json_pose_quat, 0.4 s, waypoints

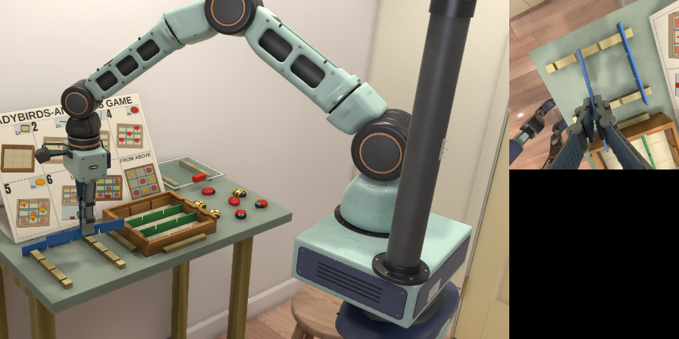R 585 210 92, 0 0 -100, 95 -31 0, 3. Camera -354 959 731, 52 -76 -38, -80 -59 8
{"arm": {"position": [0.585, 0.210, 0.092], "rotation": [0.002, 0.810, 0.586, 0.002], "gripper": 0.003}}

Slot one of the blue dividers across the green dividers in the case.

{"arm": {"position": [0.585, 0.138, 0.095], "rotation": [0.000, 0.939, 0.344, 0.001], "gripper": 0.000}}
